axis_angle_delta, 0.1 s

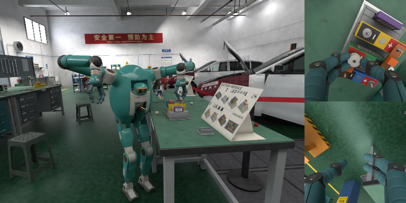R 395 -449 205, 28 -16 -95, -46 84 -28, 31, tips 0 -25 146, 12 24 147, -12 24 147. L 391 222 148, -1 0 -100, -12 -99 0, 17, tips 0 18 145, 12 -18 146, -12 -16 146. Base. Camera 1357 -711 378, -81 55 -19, 57 82 -3

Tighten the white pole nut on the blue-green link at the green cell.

right position: 0.0 0.0 0.0; gripper: 3.1; thumb: 0.0 0.0 0.0; index: 0.0 0.0 0.0; middle: 0.0 0.1 0.0
left position: 0.0 0.0 0.0; rotation: -0.01 -0.01 -1.00 29.0; gripper: 0.2; thumb: 0.0 -0.7 -0.3; index: 0.0 0.9 -0.3; middle: 0.0 0.6 -0.2
base: 0.0 0.0 0.0
